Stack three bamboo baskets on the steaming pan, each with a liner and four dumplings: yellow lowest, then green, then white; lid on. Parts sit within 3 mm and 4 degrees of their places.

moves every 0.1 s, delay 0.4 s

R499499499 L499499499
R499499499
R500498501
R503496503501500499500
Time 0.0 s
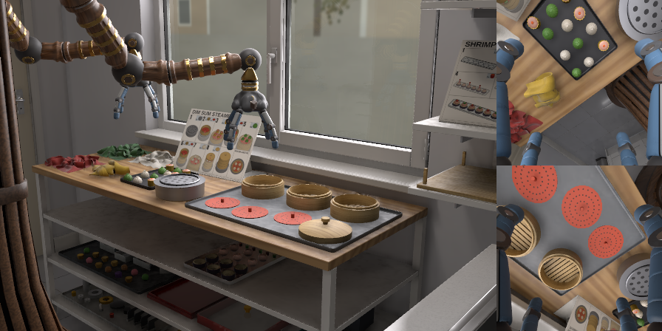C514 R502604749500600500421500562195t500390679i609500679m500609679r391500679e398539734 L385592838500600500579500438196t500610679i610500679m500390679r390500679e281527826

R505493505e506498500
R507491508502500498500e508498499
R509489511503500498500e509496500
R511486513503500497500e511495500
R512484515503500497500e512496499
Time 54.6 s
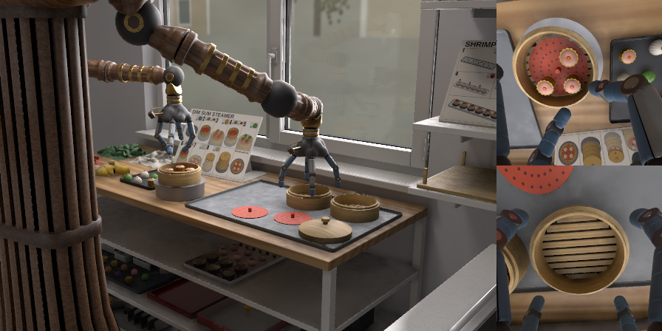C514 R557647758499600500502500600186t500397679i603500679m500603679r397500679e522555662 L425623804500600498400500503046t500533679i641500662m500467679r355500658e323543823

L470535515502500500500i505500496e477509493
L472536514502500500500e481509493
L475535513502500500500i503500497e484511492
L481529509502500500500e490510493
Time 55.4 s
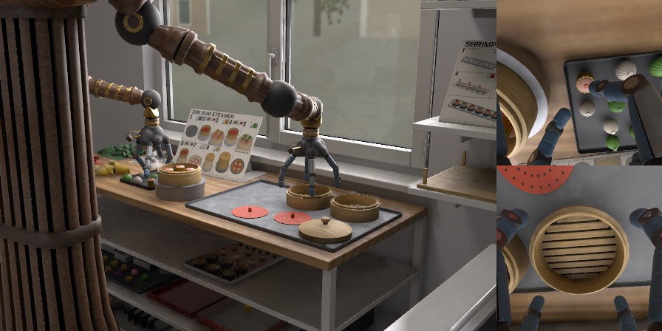C514 R557647758500600500502500600186t500397679i603500679m500603679r397500679e522555662 L402648817500600503400500503046t500533679i645500658m500467679r354500657e302550818

hold
L500504500
L501510500
L500513500
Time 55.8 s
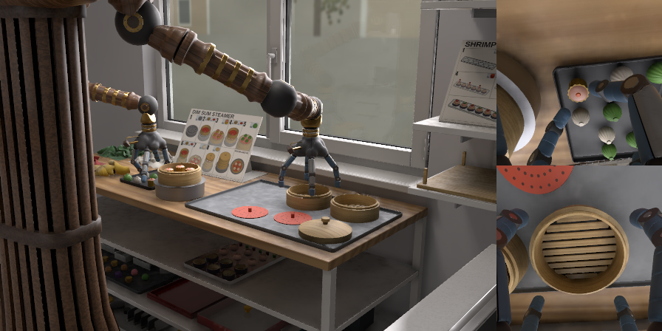C514 R557647758500600500502500600186t500397679i603500679m500603679r397500679e522555662 L400652818500600504400500503046t500533679i646500658m500467679r354500657e300552817

L500513500
L499510500
L499505499
hold
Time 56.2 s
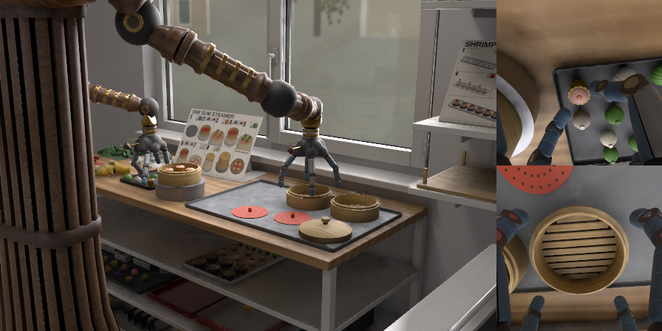C514 R557647758500600500502500600186t500397679i603500679m500603679r397500679e522555662 L400656818500600504400500503046t500533679i646500658m500467679r354500657e301554816

hold
Lt500498500m500503500
Lt500495500m500505500
Lm500505500
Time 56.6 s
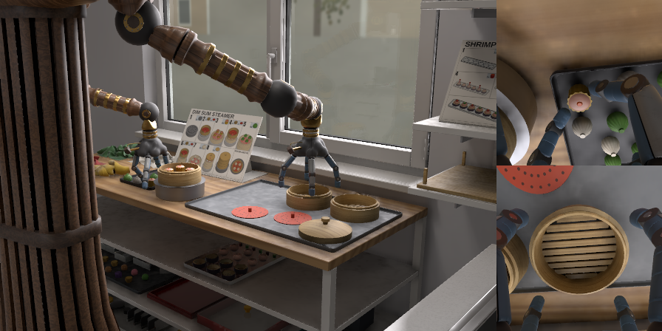C514 R557647758500600500502500600186t500397679i603500679m500603679r397500679e522555662 L401659818500600504400500503046t500533679i646500658m500467679r354500657e301555815

Lt500495500m500505500
Lt500495500m500505500
Lt500495500m500505500
Lt500499500m500502499
Lt500499499i497500503m500504498r502500502
L499499500i494500505r504500503
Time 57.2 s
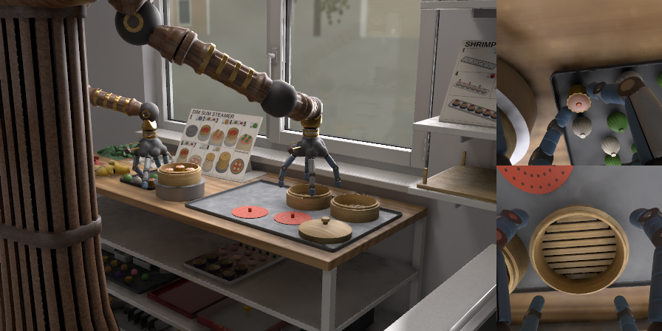C514 R557647758500600500502500600186t500397679i603500679m500603679r397500679e522555662 L401659818500600504400500503036t500528679i646500658m500472679r354500657e301555815

L499491500t500496498i493500506m500505498r505500504
L500480499500499500500i496500503
L501467497500497500500i496500503r506500504e500486508
L503458494500496500500e502482510
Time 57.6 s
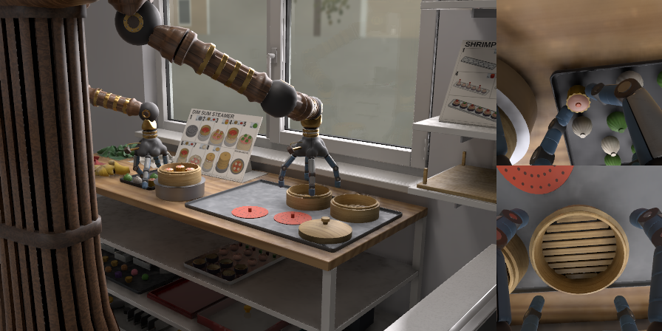C514 R557647758500600500502500600186t500397679i603500679m500603679r397500679e522555662 L401659818500600504400500503033t500526679i645500658m500474679r354500658e301555815

L508455489500496500500
L513458484500496500500t500497499i498500502r502500502
L519464477500496500500
L524470472500496500500
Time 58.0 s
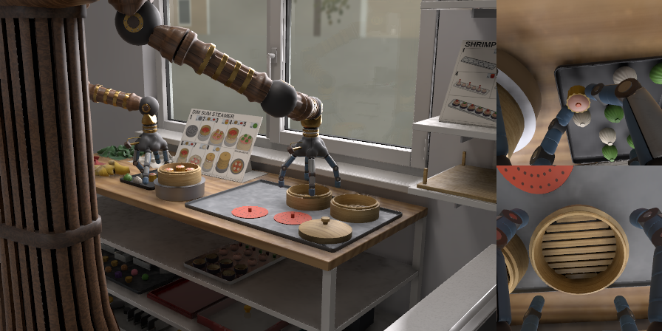C514 R557647758500600500502500600186t500397679i603500679m500603679r397500679e522555662 L401651818500600504400500501031t500525679i639500663m500475679r360500662e300552817

L528479467500496501500i501500499e536500505
L530486464500496501500e541503503
L531493463500496500500e541508499
L531499463499496500500i499500500e541512495
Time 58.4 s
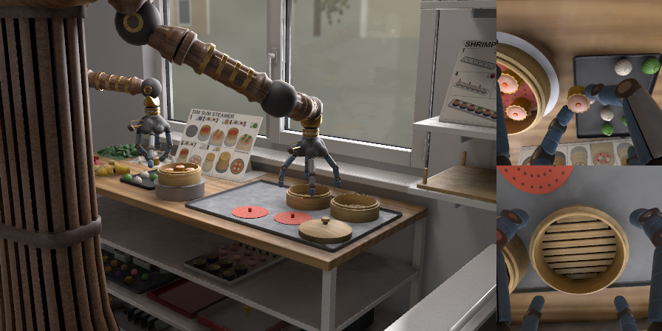C514 R557647758500600500502500600186t500397679i603500679m500603679r397500679e522555662 L407633811500600505400500495031t500525679i637500665m500475679r364500665e304547820

L530504464499496499500e541513492
L527507466500496499500
L521507473
L515506482500498500500
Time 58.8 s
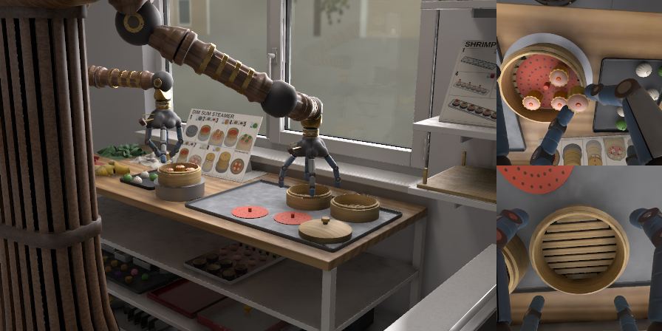C514 R557647758500600500502500600186t500397679i603500679m500603679r397500679e522555662 L421626794499600505401500488030t500525679i638500664m500475679r364500666e325550820

L507504491
L500501497500500499500
hold
L498499500
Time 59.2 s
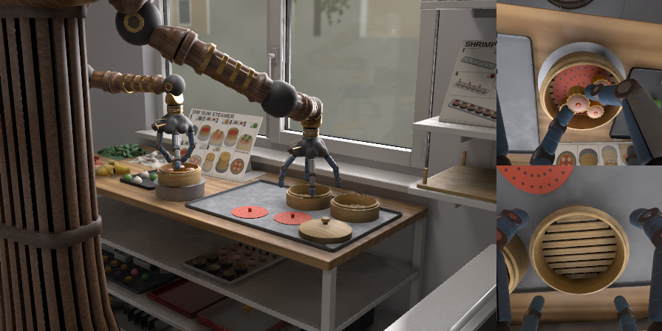C514 R557647758500600500502500600186t500397679i603500679m500603679r397500679e522555662 L432629782499600504401500483030t500525679i636500665m500475679r364500666e336554817

L499500500
R499506499 L499505500
R499513499 L498511500500499500500
R498518500 L498515500
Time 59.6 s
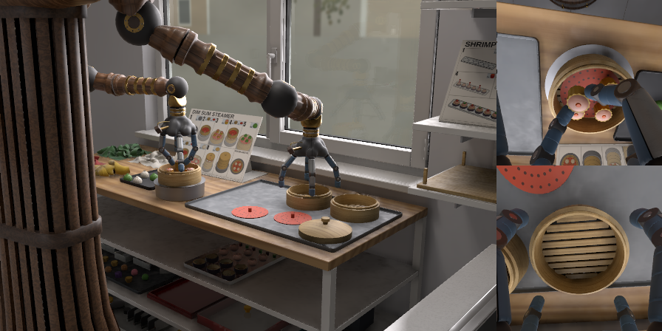C514 R557647758500600500502500600186t500397679i603500679m500603679r397500679e522555662 L434630780499600504402500482030t500524679i636500665m500475679r364500666e338555816

R498519500501499499500 L499517500
R499517500 L498516500e501504498
R499512499 L498512499
R499507499 L499507500
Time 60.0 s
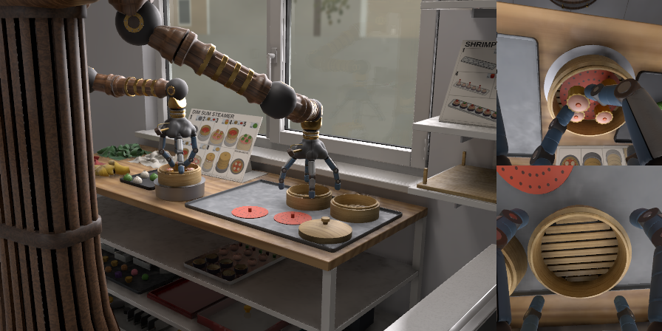C514 R557650758499600500502500600186t500397679i603500679m500603679r397500679e521556662 L434633780499600504402500482030t500524679i636500665m500475679r364500666e338556815

R498503499 L499503500
hold
hold
R499498500
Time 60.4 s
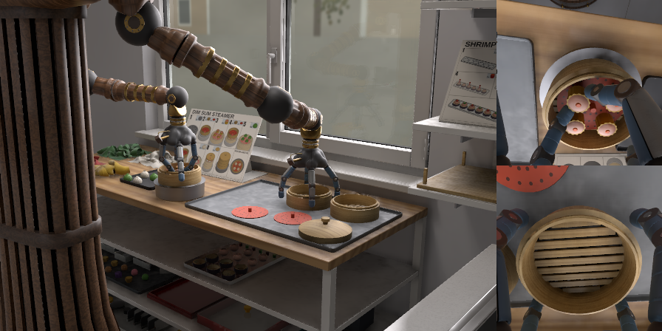C514 R557658758500600500501500600186t500397679i603500679m500603679r397500679e519560664 L434640780499600504402500482030t500524679i636500665m500475679r364500666e337559814

Rt500505500i495500500m500496500r504500500 Lt500499499m500502499
Lt500501500m500500501
Ri495500500m500496500r504500500 Lm500499500
Rt500502500i495500500m500496500r504500500 Lt500502500m500498500
Ri495500500m500496500r504500500 Lt500502500m500497499
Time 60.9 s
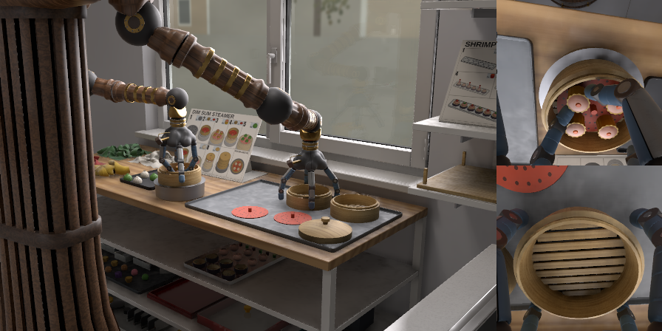C514 R557659758500600501501499600186t500397679i603500679m500603679r397500679e519560664 L434640780499600504402500482030t500524679i636500665m500475679r364500666e337559814

Rt500502500i495500500m500496500r504500500 Lt500503500m500497500
Rt500502499i495500500m500496499r504500499 Lt500503500i501500499m500497500r499500499
Rt500503499i495500500m500496499r504500499 Li505500496r494500496
Rt500503500i500501500m500496500r504500500 Li508500494m500498500r492500494
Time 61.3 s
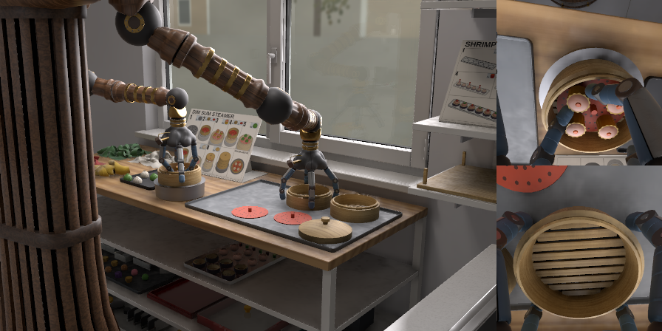C514 R557659758500600501501499600174t500403679i595500679m500597679r404500679e519560664 L434640780499600504402500482034t500527679i636500665m500473679r364500666e337559814

Rt500504500m500494500r499500500 Lt500501500r493500494
Rt500504500m500499500 Li505500496r496500496
Rt500501500i494500501m500496501r506500501 Li503500498r496500497
Rt500504501i490500501m500491501r511500501 Li502500498
Li501500499
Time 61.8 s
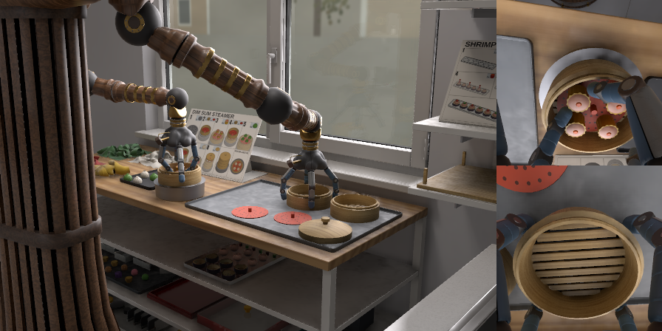C514 R557659758500600501501499600167t500406679i592500678m500593678r406500678e519560664 L434640780499600504402500482040t500530679i640500662m500471679r359500662e337559814

R499494499i492500501m500491501r509500501e502495505 L498494499
R498487500r508501501e504492503 L498483499
R491482502 L498471503500499500500t500501500i503500497m500499500
R478481504 L497462508499496500500i503500497
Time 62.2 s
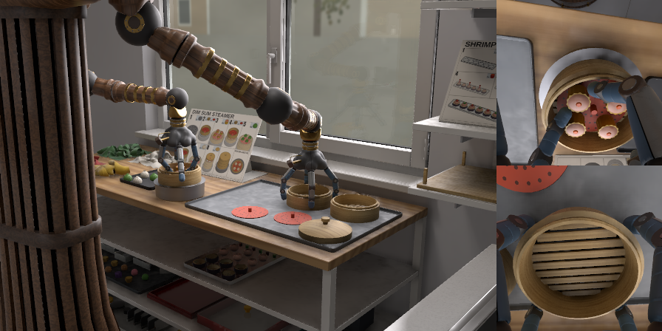C514 R557659758500600501501499600165t500407679i591500679m500592679r407500679e519560664 L434640780499600504402500482041t500530679i646500657m500470679r356500659e337559814

R465481508 L492463517499494500500t500501500i503500497
R454480511e500501502 L487471531499494499500i503500497m500499500e482485510
R449480512e500501504 L484483542499493499500i503500497e476487510
R448480512e499502507 L482494548498492500500i503500497e474492506
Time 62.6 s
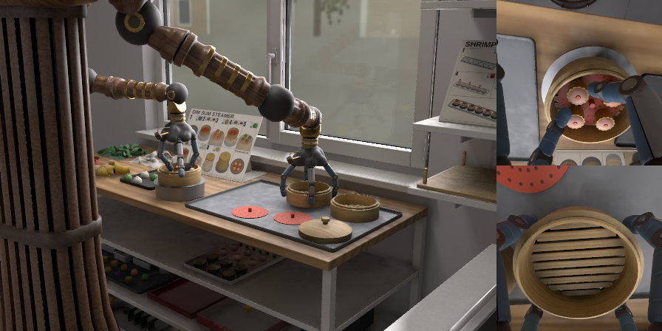C514 R556655759500600501501499600164t500407679i591500679m500591679r408499678e520558663 L434634781499600504402500481041t500530679i641500662m500470679r354500657e337557815

R448481512e497503510 L481502550498493500500i503500497e475495503
R449480512e497503513 L481507550499493500500e476497501
R449481512e497503516 L481511548500492500500e479500500
R448481512e497503519 L482514548500492499500e482501499
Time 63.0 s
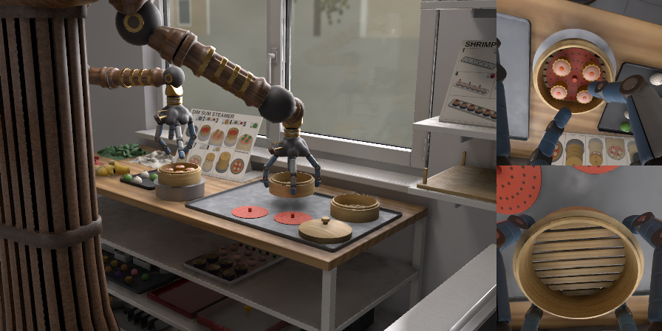C514 R538647763501600501501499600164t500407679i591500679m500591679r408500678e520559661 L429621793500600503404501472043t500531679i639500663m500469679r354500657e329551820

R448481512499499501500e496502521 L482516548499493499500i506500495e485502498
R449481512e495502524 L482517547499493499500e488503497
R449481513e494503525 L482519546500492499500e492503497
R449482512e493503526 L482520546500492499500i505500496e495503498
